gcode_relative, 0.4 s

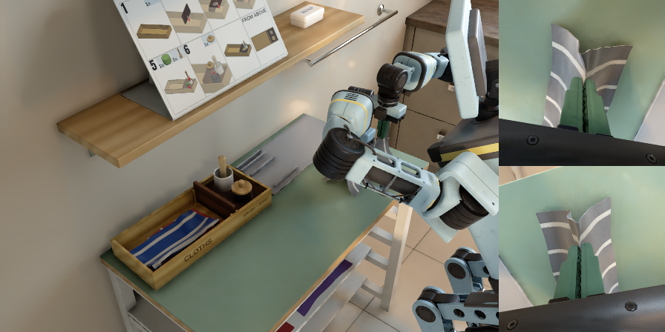R 471 -29 103, 3 1 -100, -100 1 -3, 2. L 473 145 103, 3 0 -100, 100 2 3, 2. Base. Camera -182 1259 1052, 56 -57 -61, -73 -68 -4

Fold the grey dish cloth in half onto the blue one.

T1 G91 G1 X-7.6 Y7.7 Z19.4 A-0.2 B-1.9 C0.0 S2.3
T2 G91 G1 X-7.1 Y7.7 Z19.6 A0.0 B-1.8 C-0.4 S3.1
